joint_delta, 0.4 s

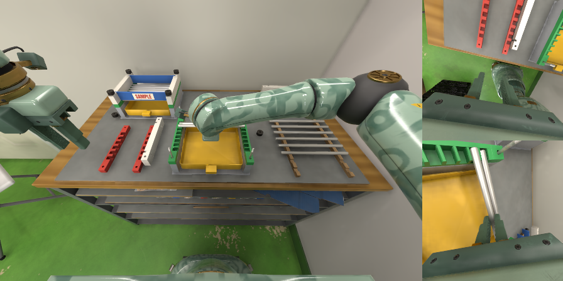R joints 103 13 -100 106 81 -103 41, 552 -1 97, 64 -1 -77, 77 -1 64, 11. L joints 139 71 -105 129 153 -121 100, 374 300 219, 1 0 -100, -1 -100 0, 36. Torso joints 245. Base. Head 0 50. Camera 183 0 455, 64 0 -77, 0 -100 0

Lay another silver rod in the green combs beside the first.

R492499496498489504501497 B500500500
